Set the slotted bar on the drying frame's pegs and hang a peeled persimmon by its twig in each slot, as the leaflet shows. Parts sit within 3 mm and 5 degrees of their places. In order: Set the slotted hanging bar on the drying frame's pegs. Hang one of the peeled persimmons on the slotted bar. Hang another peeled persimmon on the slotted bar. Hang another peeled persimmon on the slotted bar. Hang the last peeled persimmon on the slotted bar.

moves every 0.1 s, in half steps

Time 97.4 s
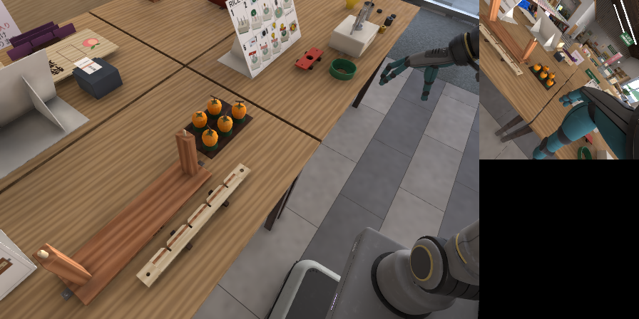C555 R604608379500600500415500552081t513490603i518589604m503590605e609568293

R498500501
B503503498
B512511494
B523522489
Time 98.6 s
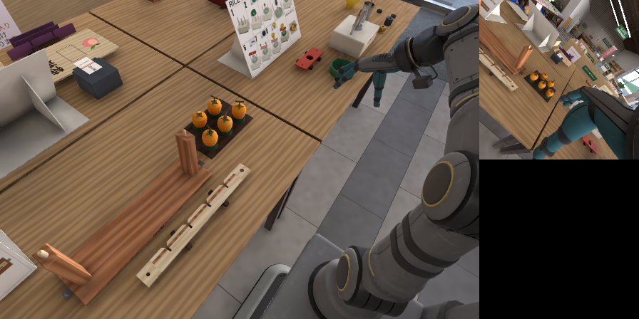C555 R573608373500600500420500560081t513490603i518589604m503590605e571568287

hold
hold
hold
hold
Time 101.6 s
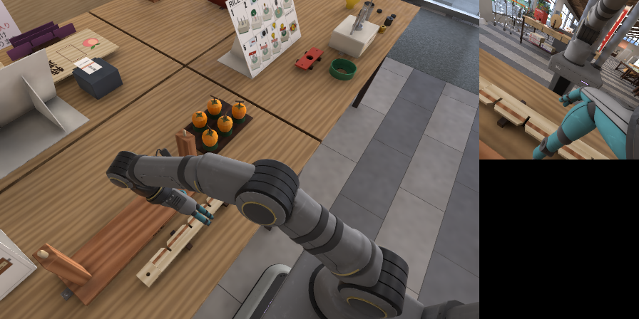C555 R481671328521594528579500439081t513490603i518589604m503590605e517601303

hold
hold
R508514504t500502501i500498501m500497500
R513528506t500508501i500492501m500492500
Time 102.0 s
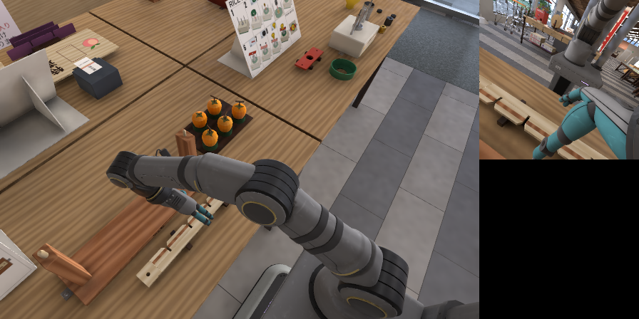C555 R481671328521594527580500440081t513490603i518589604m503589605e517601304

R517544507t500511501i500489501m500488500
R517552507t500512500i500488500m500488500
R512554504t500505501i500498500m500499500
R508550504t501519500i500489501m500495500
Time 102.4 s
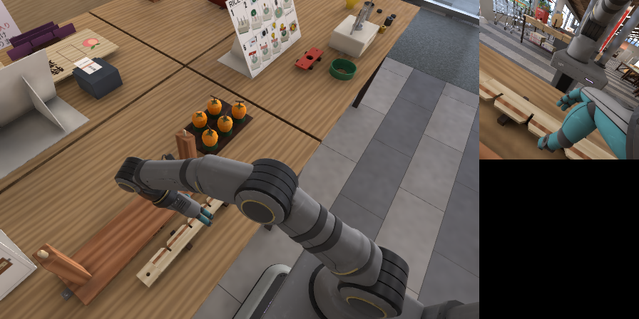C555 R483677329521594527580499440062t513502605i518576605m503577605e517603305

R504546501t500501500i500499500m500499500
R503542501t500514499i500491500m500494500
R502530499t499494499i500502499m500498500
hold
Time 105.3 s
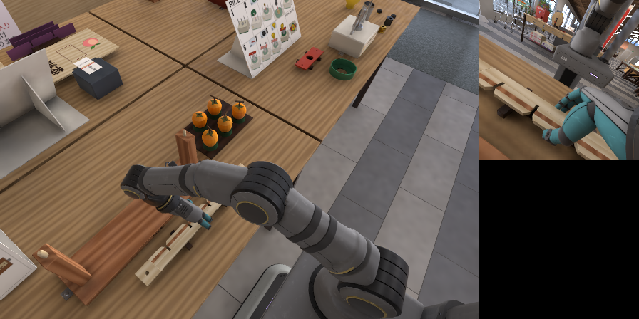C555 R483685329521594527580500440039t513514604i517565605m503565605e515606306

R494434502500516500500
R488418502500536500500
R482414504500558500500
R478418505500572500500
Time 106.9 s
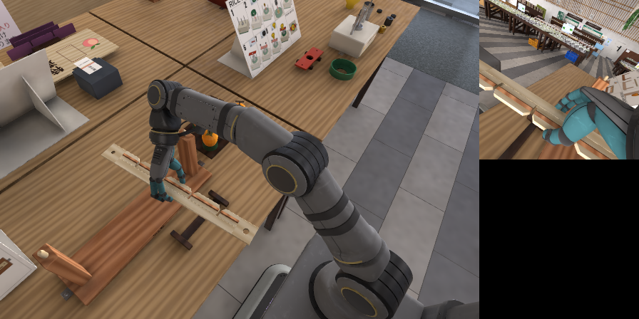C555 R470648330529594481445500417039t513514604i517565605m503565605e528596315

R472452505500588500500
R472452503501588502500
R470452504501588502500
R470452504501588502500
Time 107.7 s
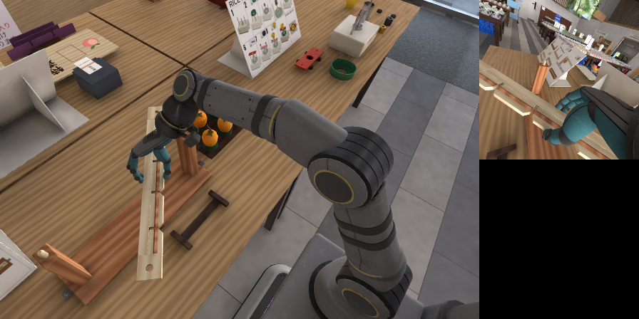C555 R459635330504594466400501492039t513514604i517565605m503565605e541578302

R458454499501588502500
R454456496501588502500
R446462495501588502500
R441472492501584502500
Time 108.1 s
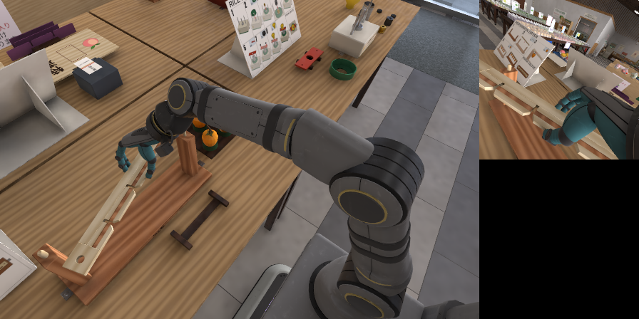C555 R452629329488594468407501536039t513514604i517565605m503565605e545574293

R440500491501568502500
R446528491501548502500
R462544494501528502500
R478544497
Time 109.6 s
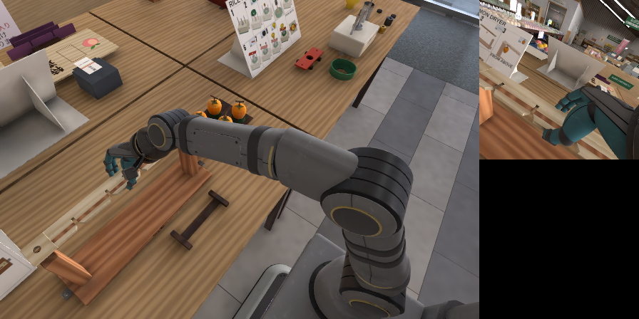C555 R443637328479594472420499559039t513514604i517565605m503565605e542574290

R500516500
R503516501
R503516501t500519496i500487498m500493499
R501514502
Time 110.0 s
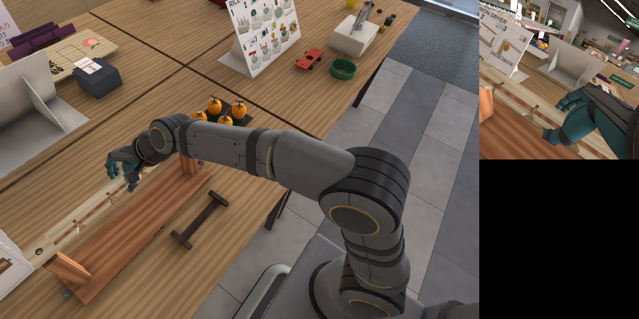C555 R443639328479594472420499559039t513514604i517565605m503565605e541575291

R501514502
R501514502
R501516502
R501514502
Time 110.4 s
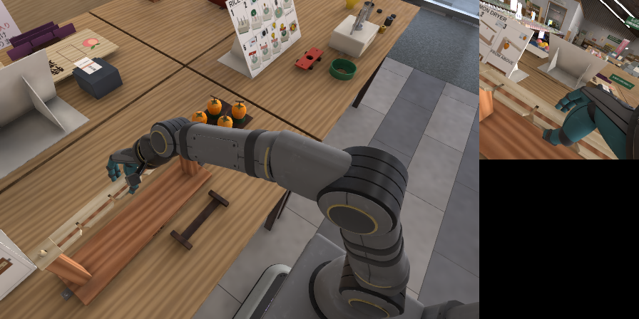C555 R443641328479594472420499559039t512514604i517565605m503565605e541575291

hold
hold
R500502500
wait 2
Rt500515497i500490498m500495499
Rt500505500i500497500m500498500
Rt500499500i500501500m500501500
Rt500499500i500501500m500501500
Rt500499500i500502500m500502500
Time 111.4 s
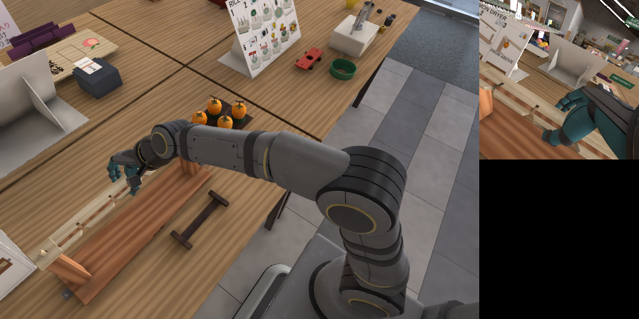C555 R443642328478594472420499559042t512512604i518567605m503567606e541575291

Rt500498500i500502500m500502500
Rt500494500i500505500m500505500
Rt500493500i500506500m500506500
Rt500495500
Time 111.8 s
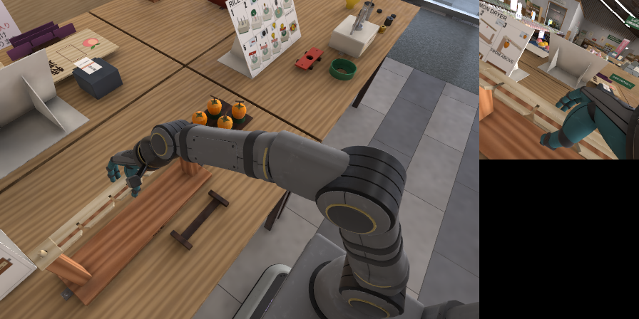C555 R443642328479594472420499559054t512506605i518572606m503572606e541575291

hold
R501500502
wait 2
Re496502493
Re491502484
Re485504473
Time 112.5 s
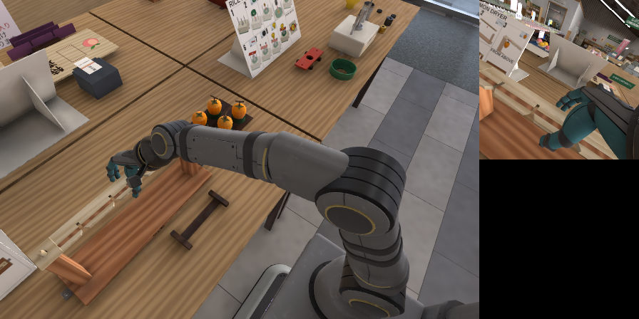C555 R443643328479594472420499559056t512505605i518573605m503574606e540575290

Re481504468
Re477506463
Re477508461
Re473510458
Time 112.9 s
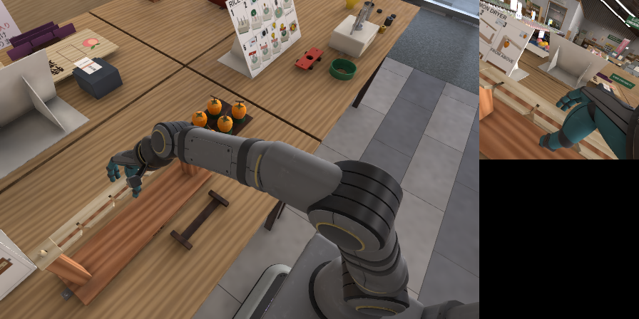C555 R443643328479594472420500559056t512505605i518573605m503574606e537576286

Re473512456
R501488502t500498500i500502500m500502500e476510460
R501470502e488506470
R513450513e507494483
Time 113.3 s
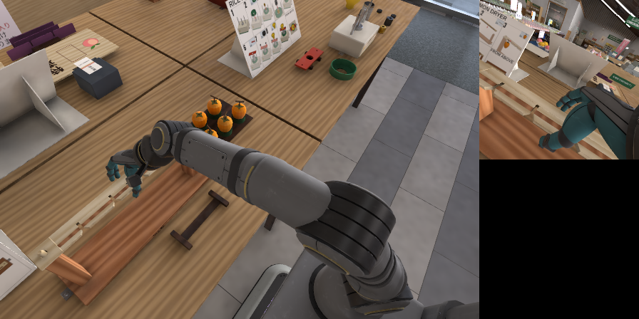C555 R443642328479594472420499559058t512504605i518575606m503575606e534577280

R539438534499504503500e529484499
R568440559501516508500
R595452582501536516500
R610470596501554523500
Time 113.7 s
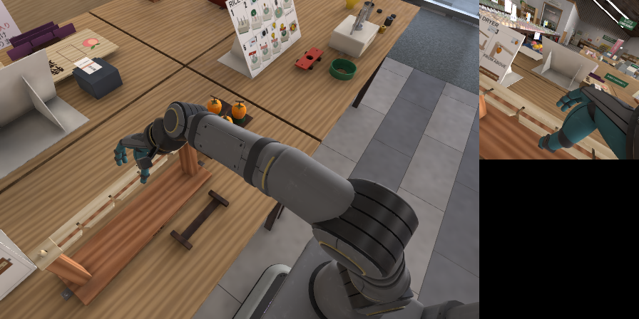C555 R450633334474593474423497564059t512503605i518575605m503575606e540574280

R616486601501568529500
R614500601502574531500
R609510599503578533500
R598516592502574531500
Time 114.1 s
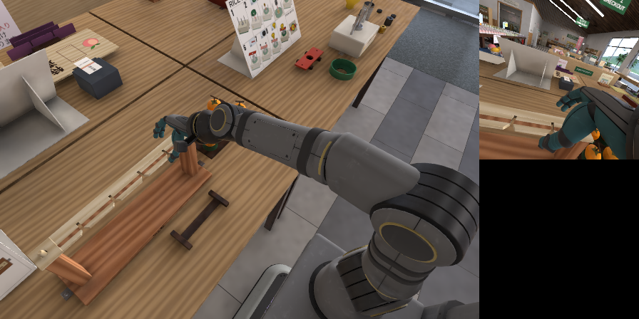C555 R466631349453587488452486587060t512503605i518575605m503576606e555569282

R584520580502568531500
R570520570503560527500e514498497
R565522567503560527500e489500487
R568524570503566527500e463504477
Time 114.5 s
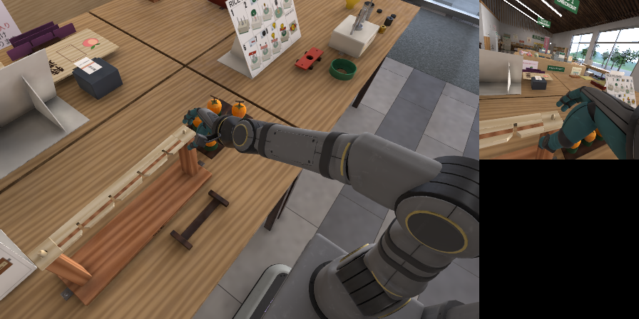C555 R478634361439579506485481597060t512503605i518575605m503576606e561568283

R573528579504574530500e439508474
R577534584503578533500e418516475
R575540587503578535500e394528479
R573548587503580535500e376542482
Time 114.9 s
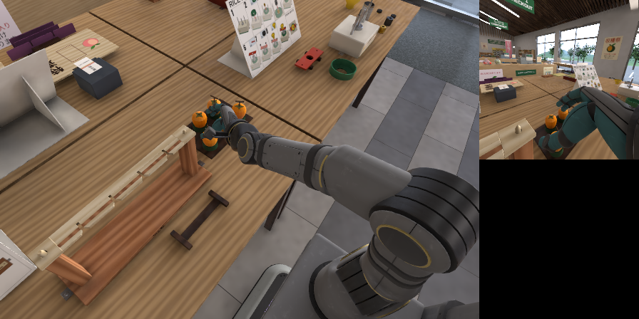C555 R488638373434569531525481595060t512503605i518575605m503576606e551570280

R569552587503580535500e363558487
R568556589503580533500
R566562590503580533500
R563566593503580533500
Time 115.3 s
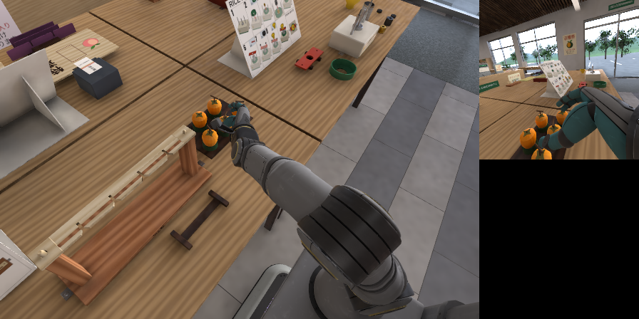C555 R499644387441557558563487577060t512503605i518575605m503576606e531579278

R558572597503580535500
R555580602503580535500
R551590603501578535500
R547596602500574532500
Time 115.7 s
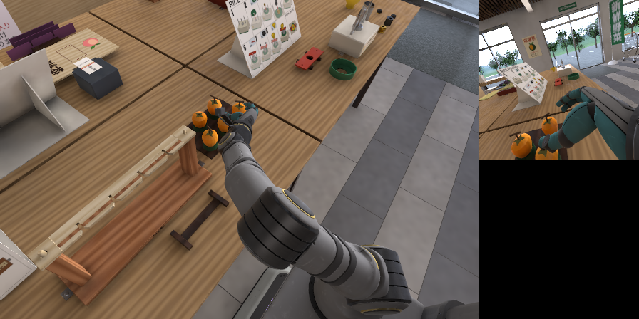C555 R508654402460546579589499545060t512503605i518575605m503576606e517593288

R539592590499562528500
R527578573498544520500
R515558550498526513500
R508534529
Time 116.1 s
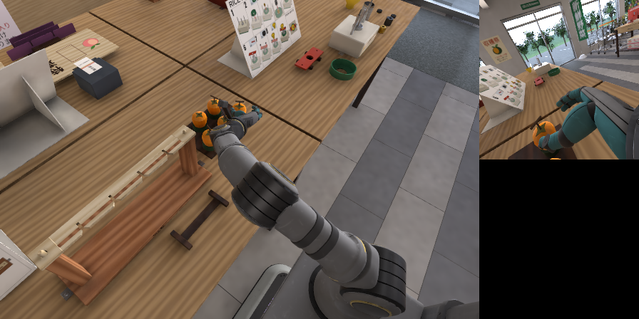C555 R513666415478542588598510519060t512503605i518575605m503576606e516604304

hold
hold
hold
hold
R496514514
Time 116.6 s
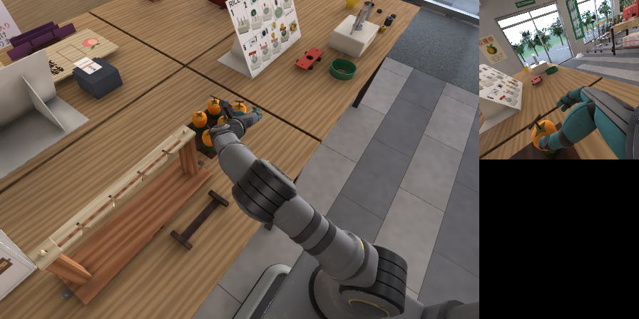C555 R513668417479542588598512517060t512503605i518575605m503576606e516606307

R492530528
R489544542
R488550546
R488550546
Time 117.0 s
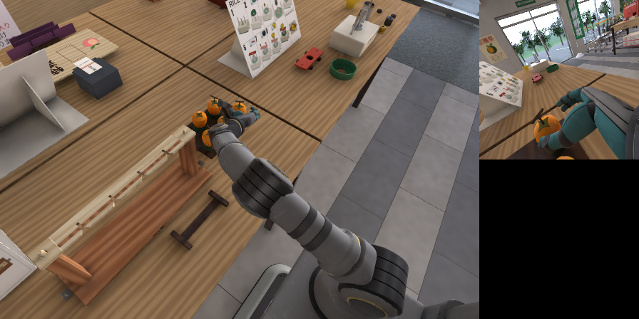C555 R512673421480542588598512517060t512503605i518575605m503576606e516611311

R491544541
R495532529
hold
hold
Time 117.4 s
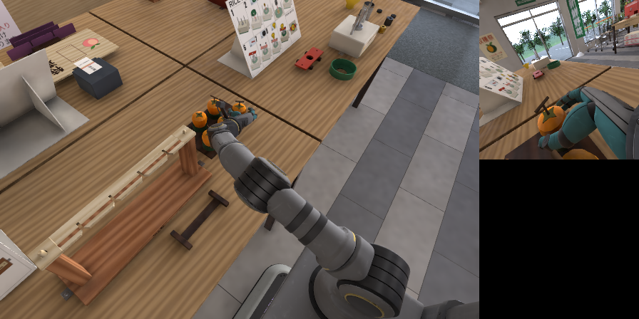C555 R511679426480542588598512517060t512503605i518575605m503576606e517618317

hold
hold
hold
Rt500505500i500496500m501495500
hold
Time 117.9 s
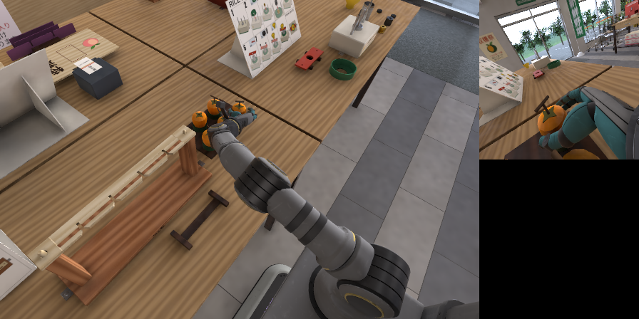C555 R511679427479542588598512517055t512505605i518573605m503573606e517618317

Ri500496500m500495500
Rt500504500i500496500m500495500
R500500500t500499500i500496500m500495500
Ri500495500m500494500
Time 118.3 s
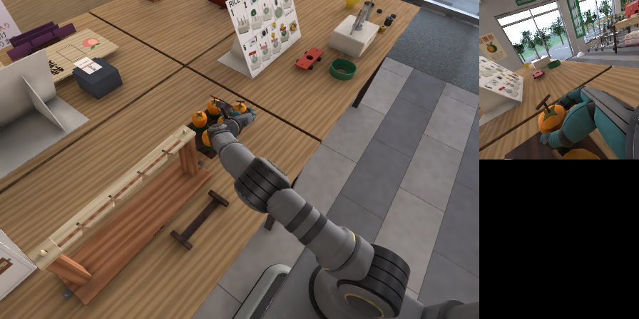C555 R511679427479542588598512517048t512508605i518569605m504568606e517618317

Ri500495500m500494500
Ri500495500m500499500
Ri500495500
Rt501504500i500499500m500498499
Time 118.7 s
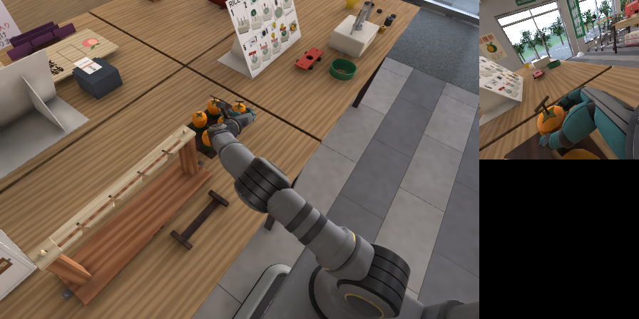C555 R511679427479542588598512517047t512505604i518565606m504565606e517618317

Rt501509500i500496499m500496499
Rt501514500i500493499m500494499
Rt501513499m500495499
Rt501513499i500492499m500494499
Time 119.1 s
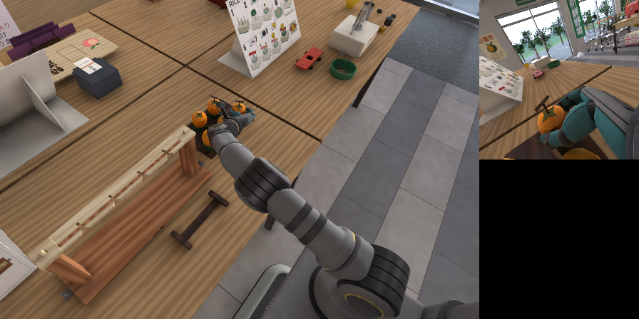C555 R511680427479542588598512517044t512508605i518564605m503563605e517618317

hold
hold
R500482500t500511499
R499462498
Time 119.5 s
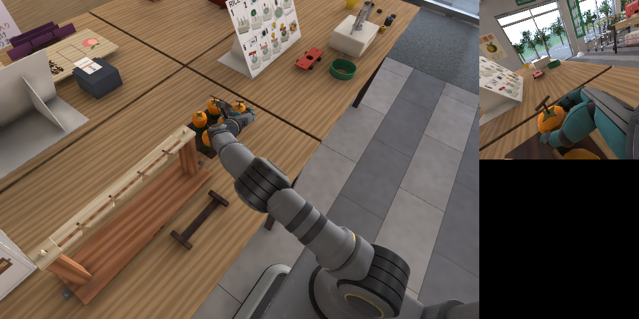C555 R511679427479542588598512517042t513508605i518564605m503563605e517618317

R501436485500498500500
R501420464500496500500e495430453
R500416430500490500500
R494422399500484500500
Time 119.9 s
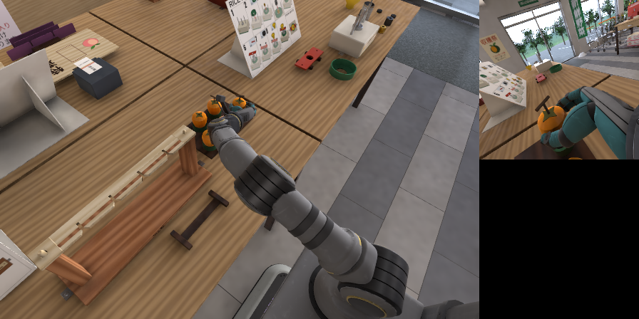C555 R510668421477542588597512520042t512508605i518564605m503563605e517609311

R490436375500480500500
R483448360500478500500
R475460355500476500500
R468466353500474500500e521434373
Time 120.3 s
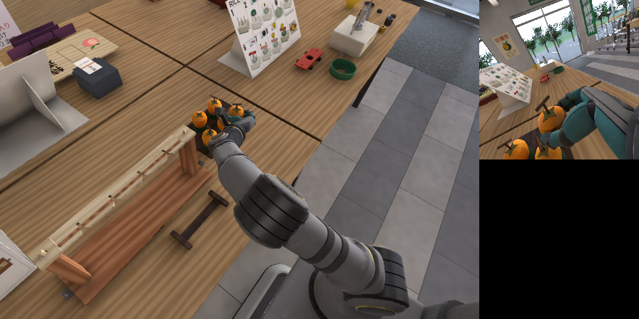C555 R507660401467542584594512532042t512508605i518563605m503563605e517596293

R460474355500472500500e530442380
R454478357500472500500e541446389
R449482359499470498500e550450403
R443482361499470498500e558452415
